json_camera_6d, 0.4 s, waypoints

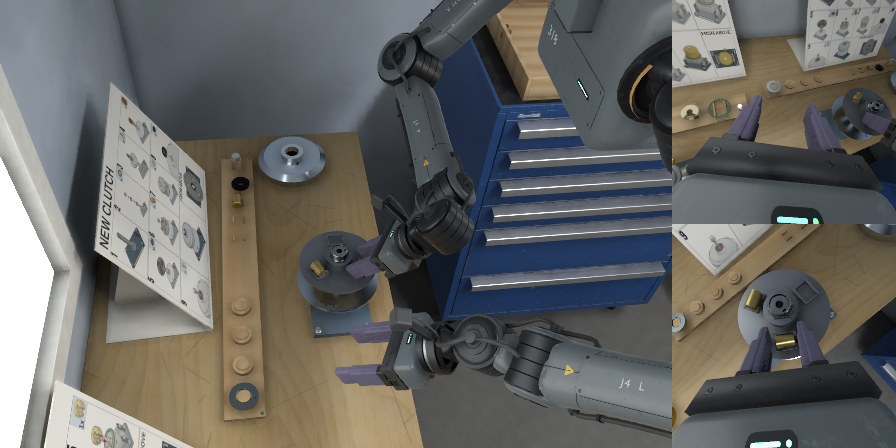R 45 66 1210, -61 30 73, 40 -68 61, 37. L 26 190 978, -80 17 58, 31 -70 64, 60. Base. Camera 1073, 3 -66 -75
{"right": {"position": [0.045, 0.066, 1.210], "rotation": [-0.684, -0.667, -0.297, 0.401, -0.683, 0.611], "gripper": 0.037}, "left": {"position": [0.026, 0.190, 0.978], "rotation": [-0.518, -0.690, -0.506, 0.315, -0.703, 0.637], "gripper": 0.060}, "base": [0.000, 0.000, 0.000]}

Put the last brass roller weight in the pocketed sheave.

{"right": {"position": [0.034, 0.028, 1.185], "rotation": [-0.681, -0.663, -0.311, 0.385, -0.686, 0.618], "gripper": 0.037}, "left": {"position": [0.026, 0.190, 0.978], "rotation": [-0.518, -0.690, -0.506, 0.314, -0.703, 0.637], "gripper": 0.060}, "base": [0.000, 0.000, 0.000]}
